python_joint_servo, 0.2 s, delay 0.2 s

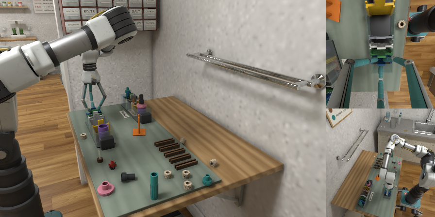R joints 118 1 -110 100 -71 65 123, 374 170 875, 0 6 -100, -85 52 3, 20, tips 0 -16 199, 13 7 199, -16 9 199. Torso joints 269. Base. Camera 186 -972 1332, 41 83 -38, 90 -44 0
arm.servo_j([2.051, 0.020, -1.912, 1.747, -1.245, 1.143, 2.153])
arm.gripper.move(0.020)
arm.move_thumb(0.000, -0.016, 0.199)
arm.move_index(0.013, 0.007, 0.199)
arm.move_middle(-0.016, 0.009, 0.199)
torso.move(0.269)
base.move(0.000, 0.000, 0.000)

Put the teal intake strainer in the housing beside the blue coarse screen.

arm.servo_j([2.067, 0.030, -1.896, 1.749, -1.227, 1.161, 2.146])
arm.move_index(0.014, 0.008, 0.199)
arm.move_middle(-0.015, 0.009, 0.199)
